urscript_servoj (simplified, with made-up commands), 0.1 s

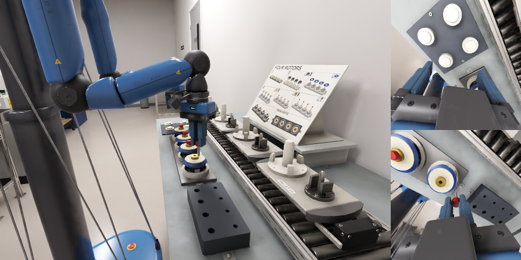R joints -3 -5 112 -1 -107 -42, 398 -200 92, 0 -1 -100, 71 -70 1, 16. L joints 22 -3 110 0 -107 24, 389 339 90, 0 0 -100, 72 -70 0, 94. Torso joints 845. Base. Camera 282 -776 322, 17 93 -31, 98 -19 -3
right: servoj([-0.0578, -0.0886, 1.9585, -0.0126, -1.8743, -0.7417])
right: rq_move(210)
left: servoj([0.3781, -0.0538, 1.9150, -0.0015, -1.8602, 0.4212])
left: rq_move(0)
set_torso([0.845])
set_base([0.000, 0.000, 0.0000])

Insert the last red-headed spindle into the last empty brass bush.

right: servoj([-0.1519, -0.0875, 1.9439, -0.0034, -1.8613, -0.6447])
right: rq_move(254)
set_base([0.000, 0.000, 0.0001])
